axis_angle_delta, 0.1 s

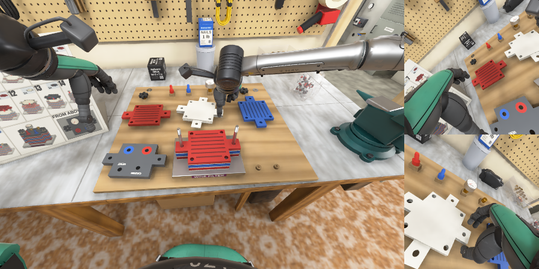R 542 -34 54, 2 0 -100, 99 -12 2, 46, tips 15 16 124, 24 77 125, 7 77 125, -10 40 66, -21 39 60. L 387 250 168, 0 0 -100, -99 -11 0, 96, tips 15 20 119, 21 -114 119, 4 -115 120, -12 -115 117, -28 -112 97. Base. Head 3 44. Camera 116 5 392, 66 4 -75, 5 -100 0

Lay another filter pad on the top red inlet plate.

right position: 0.3 0.0 -0.9; rotation: -0.02 0.03 1.00 0.5; thumb: 0.0 0.0 0.0; ring: 0.0 0.0 -0.1; little: 0.0 0.0 0.0
left position: 0.0 0.0 0.0; thumb: 0.0 0.0 0.0; index: 0.0 0.1 0.0; middle: 0.0 0.0 0.0; ring: 0.0 0.0 0.0; little: 0.0 0.0 0.0
base: 0.0 0.0 0.0
head: 0.0 -0.1
